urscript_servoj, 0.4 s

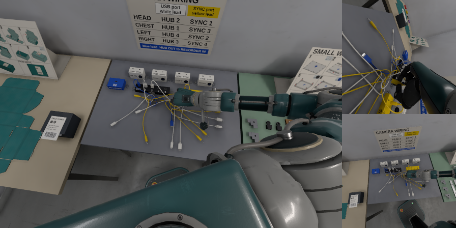R joints 24 66 -68 115 11 -21 5, 443 -179 97, 51 -14 -85, 36 93 7, 0, tips 17 36 106, 19 56 108, 6 45 63, -10 43 56, -22 42 51. Torso joints 844. Base. Head -18 65. Camera 110 -24 742, 39 -13 -91, -31 -95 0
servoj([0.4213, 1.1589, -1.1866, 2.0067, 0.1841, -0.3689, 0.0849])
rq_move(255)
set_thumb([0.017, 0.036, 0.106])
set_index([0.019, 0.056, 0.108])
set_middle([0.006, 0.045, 0.063])
set_ring([-0.010, 0.043, 0.056])
set_little([-0.022, 0.042, 0.051])
set_torso([0.844])
set_base([0.000, 0.000, 0.0000])
set_head([-0.3164, 1.1423])

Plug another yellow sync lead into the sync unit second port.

servoj([-0.1871, 1.0898, -0.6044, 1.9837, -0.5576, -0.2297, 0.3582])
set_thumb([0.020, 0.052, 0.097])
set_index([0.022, 0.040, 0.098])
set_middle([0.006, 0.044, 0.063])
set_ring([-0.010, 0.044, 0.055])
set_base([0.000, 0.000, 0.0003])
